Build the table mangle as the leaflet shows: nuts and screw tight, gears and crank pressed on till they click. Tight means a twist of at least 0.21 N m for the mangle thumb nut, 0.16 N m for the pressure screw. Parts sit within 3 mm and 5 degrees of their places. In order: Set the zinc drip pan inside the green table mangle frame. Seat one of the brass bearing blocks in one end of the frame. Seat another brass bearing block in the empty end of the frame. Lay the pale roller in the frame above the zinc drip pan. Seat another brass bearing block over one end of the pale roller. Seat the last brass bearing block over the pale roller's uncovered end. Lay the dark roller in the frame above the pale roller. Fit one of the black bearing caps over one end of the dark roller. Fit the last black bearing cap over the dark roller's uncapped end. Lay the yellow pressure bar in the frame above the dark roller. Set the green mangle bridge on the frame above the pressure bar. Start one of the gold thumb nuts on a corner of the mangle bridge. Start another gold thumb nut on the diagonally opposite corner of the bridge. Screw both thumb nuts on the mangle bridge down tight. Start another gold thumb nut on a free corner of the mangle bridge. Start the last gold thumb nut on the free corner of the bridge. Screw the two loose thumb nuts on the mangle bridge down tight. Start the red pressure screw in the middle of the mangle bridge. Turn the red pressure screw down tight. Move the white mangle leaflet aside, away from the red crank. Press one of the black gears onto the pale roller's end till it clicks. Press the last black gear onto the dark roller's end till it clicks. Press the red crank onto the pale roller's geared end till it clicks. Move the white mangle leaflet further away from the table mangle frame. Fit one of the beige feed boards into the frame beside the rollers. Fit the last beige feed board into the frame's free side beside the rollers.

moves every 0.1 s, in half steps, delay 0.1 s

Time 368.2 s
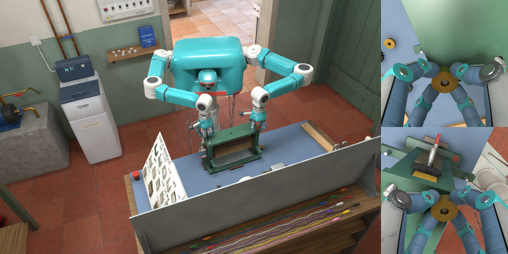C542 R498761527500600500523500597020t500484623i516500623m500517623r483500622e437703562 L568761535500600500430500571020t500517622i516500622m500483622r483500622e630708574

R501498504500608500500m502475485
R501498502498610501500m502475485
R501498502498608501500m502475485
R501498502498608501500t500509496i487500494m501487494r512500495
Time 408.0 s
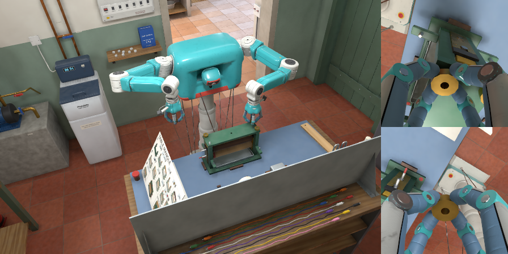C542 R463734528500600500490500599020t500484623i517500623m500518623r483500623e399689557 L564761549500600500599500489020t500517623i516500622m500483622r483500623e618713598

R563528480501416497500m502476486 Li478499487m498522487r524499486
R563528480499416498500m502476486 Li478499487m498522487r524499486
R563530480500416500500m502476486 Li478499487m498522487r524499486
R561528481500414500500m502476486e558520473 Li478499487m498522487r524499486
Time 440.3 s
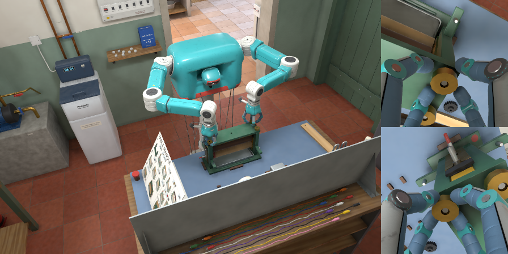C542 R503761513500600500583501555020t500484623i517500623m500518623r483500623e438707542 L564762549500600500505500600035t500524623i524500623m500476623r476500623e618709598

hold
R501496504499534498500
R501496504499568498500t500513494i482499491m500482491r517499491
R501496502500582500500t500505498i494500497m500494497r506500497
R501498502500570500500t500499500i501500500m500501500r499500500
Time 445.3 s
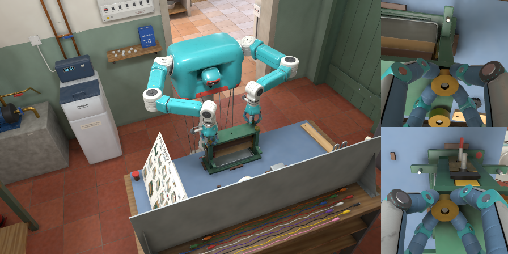C542 R503761513500600500546500589020t500484623i517500622m500517622r483500622e438707542 L563762550500600501535500594022t500517622i516500621m500482622r481500622e618709598

L501496502500538500500t500488493i483500490m499521488r521500488
L500496500500542500500t500487493i481500489m499522487r522500487
L499496503500534500500r521500488
Lm499520488r520500489
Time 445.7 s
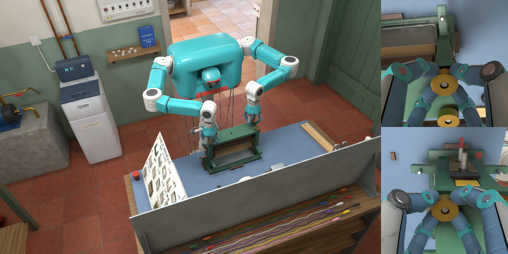C542 R503761513500600500546500589020t500484623i517500622m500517622r483500622e438707542 L564762549500600500557500582021t500517622i517500621m500483622r482500621e618709598

L499494503500506500500
hold
Rt500516491i478500488
Lt500493497i490500495m500511495r511500495
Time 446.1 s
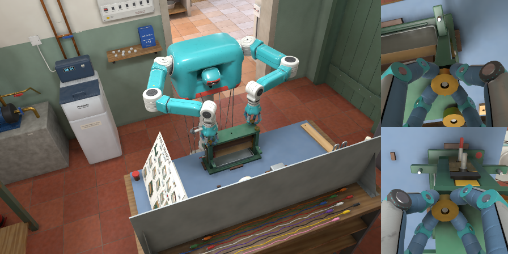C542 R503761513500600500546500589020t500484623i517500622m500517623r484500622e438707542 L564762549500600500562500578021t500517622i516500621m500483621r482500621e618709598

Lt500499500i499500500m500500501r501500500
Lt500502500i501500500m500499500r499500500
Lt500503500i503500500m500497500r498500500
Lm500498499r498500499
L501498502
hold
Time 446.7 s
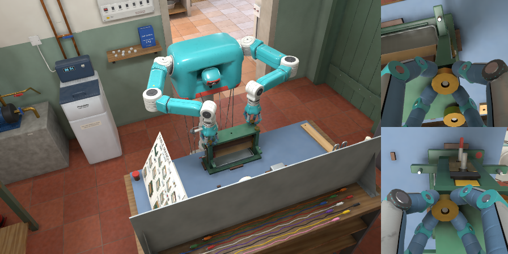C542 R503761513500600500546500589020t500484623i517500622m500517623r484500622e438707542 L564761549500600500563500578027t500520622i519500622m500480622r479500621e618709598

Lt500501500i502500500m500499500
Lt500502500i503500501m500498501r499500501
Lt500503501i503500501m500497501r498500502
Li503500501r498500502
Lt500502501i502500501m500498501r498500501
hold
L499498503500474500500
L499498503500428500500
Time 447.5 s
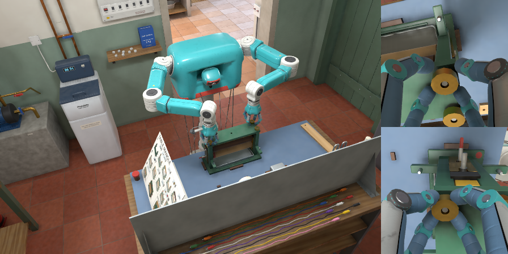C542 R503761513500600500546500589020t500484623i517500622m500517622r484500622e438707542 L564762549500600500561500579034t500524623i524500623m500476623r476500623e618709598

L499496503500394500500
L501496502500384500500
L501496502500382500500t500495500i492500500m500508500r508500500
L501498502500382500500i490500500m500510500r510500500
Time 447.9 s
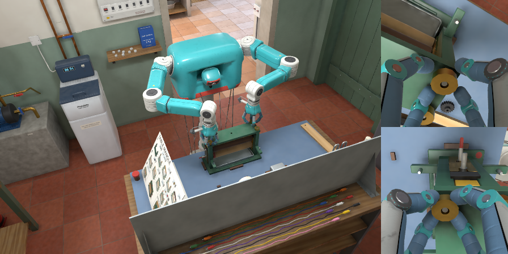C542 R503761513500600500546500589020t500484623i517500622m500517622r484500622e438707542 L564762550500600500490500599034t500524623i524500623m500476623r476500623e618709598

L499498503498408501500t500495500i495500500m500505500r505500500
L499498503498454501500t500495500i499500500m500500499r501500500
Ri478499488m501477487r522499488 L499498504500488500500t500495500i500500499r500500499
Lt500497498i493500497m500508497r507500497
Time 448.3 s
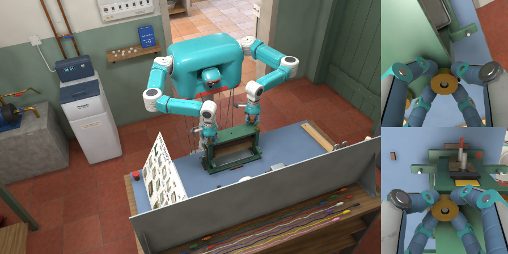C542 R503761513500600500546500589020t500484623i517500622m500517622r484500622e438707542 L564762549500600500441500581025t500518624i519500624m500480624r481500624e618709598

L501496502t500492496i483500493m500518493r516500493
L501496502500510500500t500490494i479500490m500523490r520500491
L501496502500526500500m500520490r518500491
Ri478499488m501477486r522499487 L501496502500538500500t500488493i479500488m500522488r520500489
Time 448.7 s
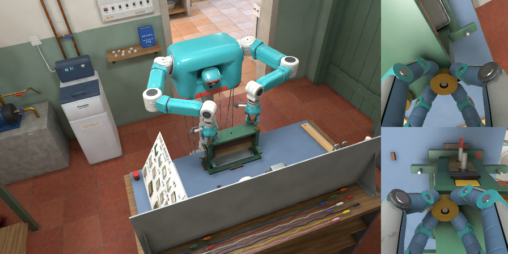C542 R503761513500600500547500588020t500484623i517500622m500517622r484500623e438707542 L564762549500600500445500584022t500517623i518500623m500482623r483500623e618709598

L499496503500544500500t500486492i476500486m500524486r522500487
L499496503500534500500t500485491i474500484m500526485r524500486
L501496502500518500500t500485492
hold
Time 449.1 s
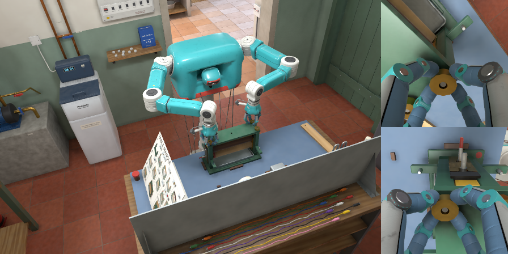C542 R503761513500600500547500588020t500484623i517500622m500517622r484500623e438707542 L564762550500600500467500594022t500516622i517500623m500480624r483500623e618709598

Li474499485
hold
L500496500500506500500
L500496500500512500500
L500496500500516500500i474499484m501528484r524499486
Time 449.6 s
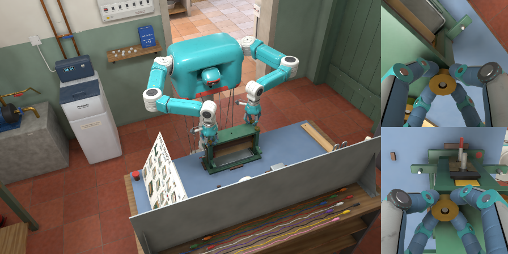C542 R503761513500600500547500588020t500484623i517500622m500517622r484500623e438707542 L564762550500600500469500595022t500516622i517500623m500480624r483500623e618709598

Ri478499488m501477487r522499488 L498496501500518500500t500487493i474499484m501528484r523499486
Ri478499488m501477487r522499488 L498496501500514500500i474498484m501528484r524499486
Ri478499488m501477487r522499488 Li474498484m501528484r524498486
Ri478499488m501477486r522499487 L498496501498504501500i474498485m501529483r524498486
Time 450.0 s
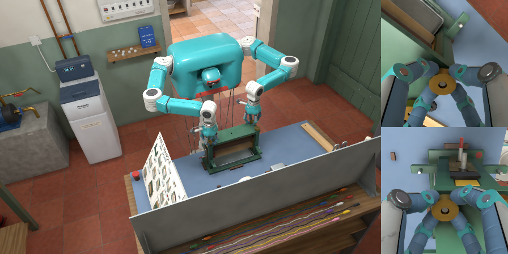C542 R503761513500600500547500588020t500484623i517500622m500517622r484500623e438707542 L564762550500600500479500598022t500515622i517500623m500481624r483500623e618709598

Ri478499488m501477486r522499487 Li474498485m501528483r524498486
Ri478499488m501477486r522499487 Li474498485m501528484r524498486
Ri478499488m501477487r522499488 L498496501500510500500i474498485m501528484r524498486
Ri478499488m501477487r522499488 L498496501500526500500i474498485m501527484r524498486
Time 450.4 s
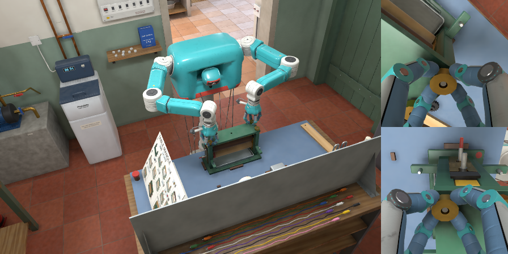C542 R503761513500600500547500588020t500484623i517500622m500517622r484500623e438707542 L564762550500600499480501598021t500516622i517500623m500482624r483500623e618709598

Ri478499488m501477487r522499488 L499496503500538500500i475498485m501527484r524498486
Ri478499488m501477486r522499487 L499496503500542500500i475498485m502526484r524498485
Ri478499488m501477486r522499487 L499496503500534500500i476498485m502525484r524498485
Ri478499488m501477486r522499487 Li476498485m502525485r524498485
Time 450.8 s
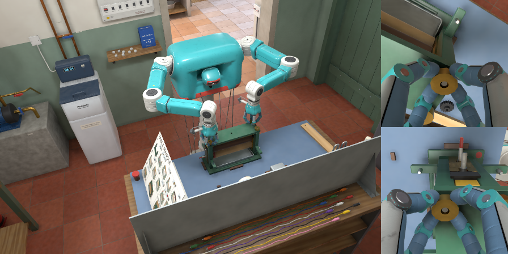C542 R503761513500600500547500588020t500484623i517500622m500517622r484500623e438707542 L564762549500600500504500600020t500516622i517500623m500483623r483500623e618709598

Ri478499488m502477486r522499487 Li476498485m502525485r524498485
Ri478499488m502477487r522499488 Li476498485m502525485r524498485
Ri478499488m502477487r522499488 Li476498485m502525485r524498485
Rt500509496i488499495m501488494r512499495 Lt500493497i487499494m501513494r513499494
Rt500499500i499500500m500499500r501500500 Lt500501500i499500500m500501500r501500500
Rt500498500i501500500m500501500r499500500 Lt500501500i501500500m500499500r499500500
R499498503t500497500i502500500m500502500r497500500 Lt500503500i503500500m500498500r498500500
